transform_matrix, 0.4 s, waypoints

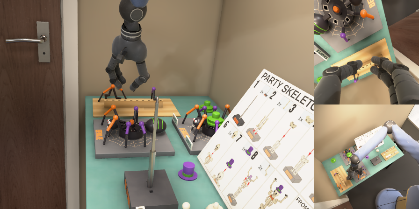R 786 -138 930, 24 25 -94, -33 93 16, 22, tips 0 -23 176, 15 22 178, -15 22 178. Base. Camera 20 -826 1276, 75 55 -37, 61 -79 8
matrix: -0.914 -0.329 0.237 0.786 -0.271 0.931 0.245 -0.138 -0.301 0.160 -0.940 0.930; gripper: 0.022; thumb: 0.000 -0.023 0.176; index: 0.015 0.022 0.178; middle: -0.015 0.022 0.178
base: 0.000 0.000 0.000

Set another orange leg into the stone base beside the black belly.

matrix: -0.724 -0.684 0.088 0.825 -0.611 0.696 0.377 -0.084 -0.319 0.219 -0.922 0.929; thumb: 0.000 -0.022 0.177
